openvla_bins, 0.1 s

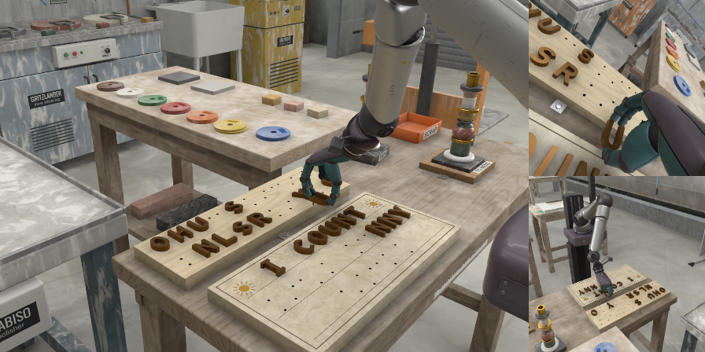R 125 43 1151, -2 90 43, -74 -30 60, 40, tips 14 18 124, 24 73 125, 6 73 125, -10 42 57, -22 42 51. Base. Camera 601, 1 -90 -43

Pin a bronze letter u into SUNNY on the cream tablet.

139 134 115 128 128 128 68 128 128 128 128 128 128 128 128 128 128 128 128 128 128 128 128 128 128
